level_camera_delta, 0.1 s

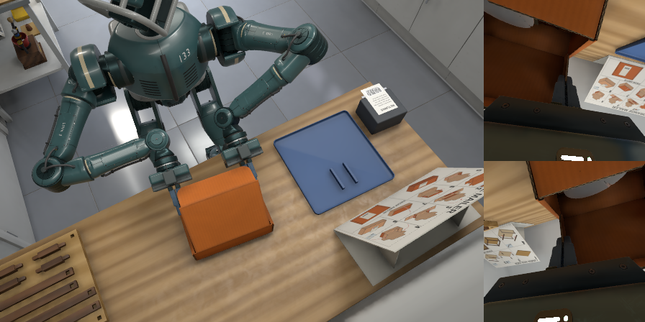R -197 981 352, 32 40 -86, 94 -2 34, 2. L 8 981 430, 37 40 -84, 91 4 42, 2. Base. Camera 1121, -3 89 46, 100 3 0

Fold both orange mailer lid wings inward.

R498499505501499500540 L500503500502500500498 B500500500
